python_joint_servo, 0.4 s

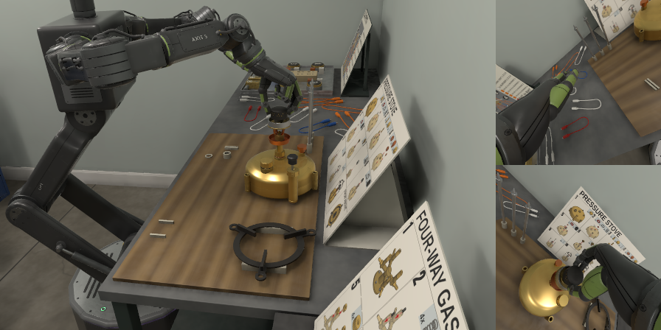R joints 108 57 -102 99 73 -65 48, 561 -289 227, 0 0 -100, 100 -3 0, 36, tips 16 19 124, 24 71 125, 6 70 125, -10 43 56, -22 42 51. L joints 79 49 -71 126 59 -87 62, 440 140 185, -4 1 -100, -98 20 4, 30, tips 55 -104 74, 27 -144 97, 5 -153 102, -18 -145 97, -40 -123 85. Torso joints 379. Base. Camera 492 -1297 601, -2 89 -46, 100 -1 -5
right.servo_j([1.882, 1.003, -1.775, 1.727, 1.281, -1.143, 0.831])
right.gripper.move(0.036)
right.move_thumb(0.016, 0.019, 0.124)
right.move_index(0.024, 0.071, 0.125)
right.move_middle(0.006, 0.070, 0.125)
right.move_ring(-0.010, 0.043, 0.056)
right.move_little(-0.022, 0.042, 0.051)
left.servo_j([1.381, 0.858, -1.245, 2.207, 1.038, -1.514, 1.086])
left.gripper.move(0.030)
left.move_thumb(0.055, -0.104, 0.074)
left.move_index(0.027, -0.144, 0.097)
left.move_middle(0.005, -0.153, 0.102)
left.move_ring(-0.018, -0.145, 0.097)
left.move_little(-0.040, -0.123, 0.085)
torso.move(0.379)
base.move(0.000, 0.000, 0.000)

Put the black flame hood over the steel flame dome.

right.servo_j([1.865, 1.006, -1.779, 1.736, 1.264, -1.127, 0.844])
right.gripper.move(0.022)
right.move_thumb(0.016, 0.033, 0.121)
right.move_index(0.023, 0.064, 0.124)
right.move_middle(0.006, 0.064, 0.123)
right.move_little(-0.021, 0.042, 0.051)
left.move_index(0.027, -0.143, 0.097)
left.move_middle(0.004, -0.152, 0.103)
